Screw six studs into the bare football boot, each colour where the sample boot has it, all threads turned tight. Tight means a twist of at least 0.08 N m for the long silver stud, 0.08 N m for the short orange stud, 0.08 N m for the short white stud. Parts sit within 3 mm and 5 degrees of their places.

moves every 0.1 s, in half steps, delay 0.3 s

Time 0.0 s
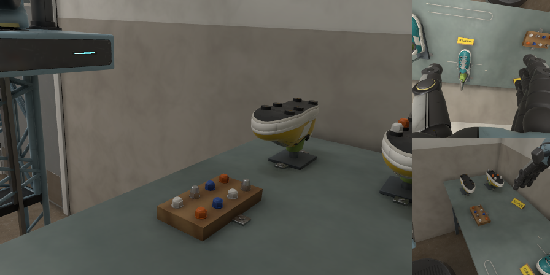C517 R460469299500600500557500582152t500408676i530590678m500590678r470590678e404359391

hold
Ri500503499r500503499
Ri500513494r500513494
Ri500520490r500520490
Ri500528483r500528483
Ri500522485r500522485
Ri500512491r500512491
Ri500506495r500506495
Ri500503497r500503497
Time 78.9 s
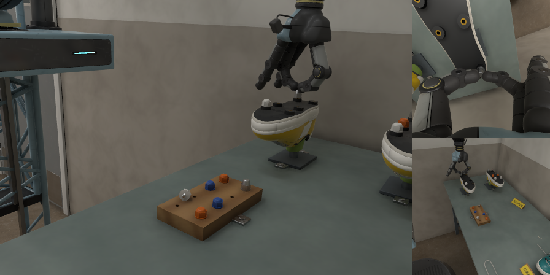C517 R556529447500600500461500592004t500485658i530603673m500512661r470603673e474384417

R502502499501600502500
R502502499500600503500
R502502499498600501500
R500502497500600500500
R500502497500600500500
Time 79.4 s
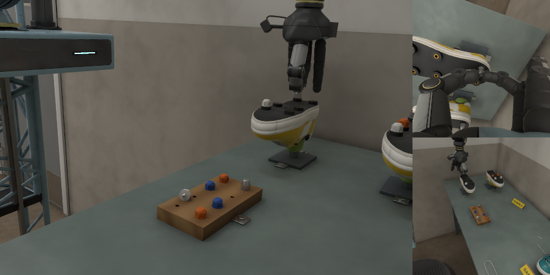C517 R556529447500600501551499586004t500485658i530603673m500512661r470600675e473383428

R500502497500600500500e496500549
R499502496500600500500
R499502496500600500500
R499502496498600501500
R499502496498600501500
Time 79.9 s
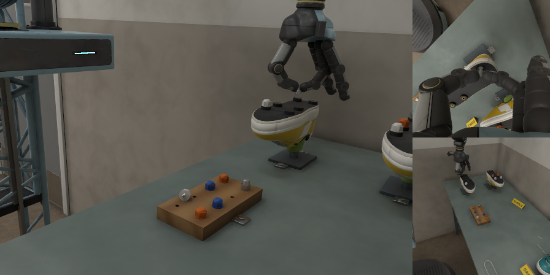C517 R557529447500600500600500501004t500485658i530603673m500512661r470600675e471382442

R498502497500600500500
R498502497500600500500
R498502497501598502500
R498502497501598502500
R498502497498600501500e494514553
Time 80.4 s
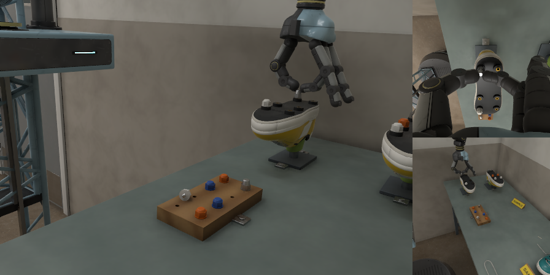C517 R557529447500600500560500420004t500485658i530603673m500512661r470600675e470384454

R496502498498600501500
R496502498498598501500
R497502500500596500500
R497502500500596500500
R497502500501596502500
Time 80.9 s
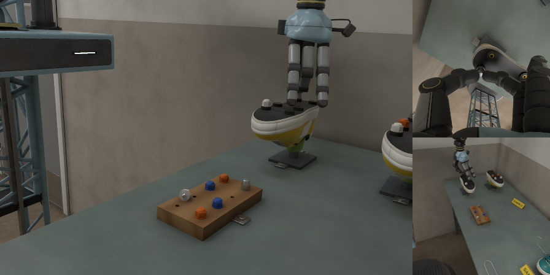C517 R557529447500600500480500402004t500485658i530603673m500512661r470600675e469386463

R497502500500596503500e497526554
R498502501498596501500
R498502501498590501500
R498502501500558500500
R500502500500522500500
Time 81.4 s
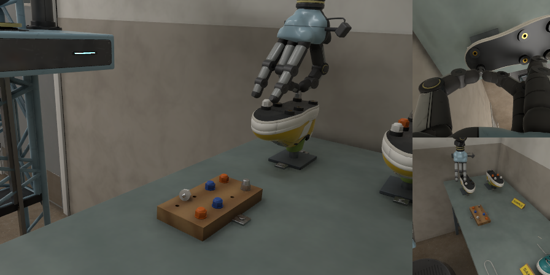C517 R556529447500600501411500455004t500484658i530603673m500512661r470600675e468391475

hold
hold
R500500500t500508496i500503498m500487492
R500498500500496500500t500501500i500501500m500498500
R500496500500486500500t500499500m500501500
R500496500500470500500
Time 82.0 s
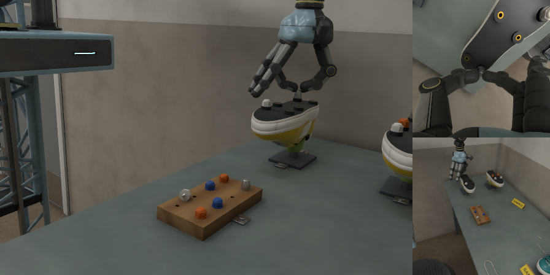C517 R556529447500600500400500498004t500485658i530603673m500512661r470600675e467394482

R500496500500442500500t500498500m500502500
R499496498500416500500t500497500i500507495m500504500r500508495
R499496498500404500500i500513491r500514491
R500498497500402500500t500499499i500516488m500502499r500515490
R502498499500402500500i500513490r500515489e503482459
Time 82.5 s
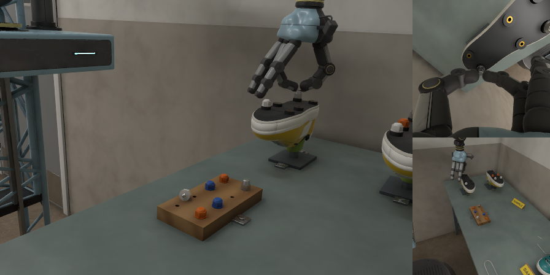C517 R556529447500600500403500474006t500484658i530603673m500513661r470600675e467392478

R500498500500402500500i500509492r500512491
R500498500502402499500i500506495r500509493
R500500500502402499500
R502500499500404500500
R500498500499404498500r500501499
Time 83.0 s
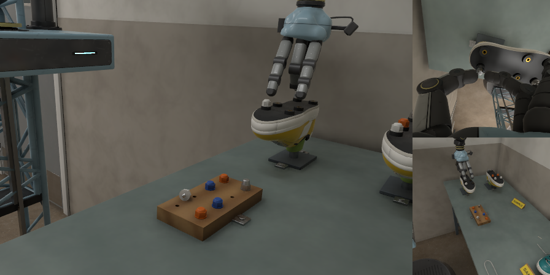C517 R556528447500600500461500408010t500482658i530621660m500515660r470620661e468387467

R500500500500402500500
R499500498500402500500
R500500500502404499500
R498498501502404499500e503494462
R500498500500402500500
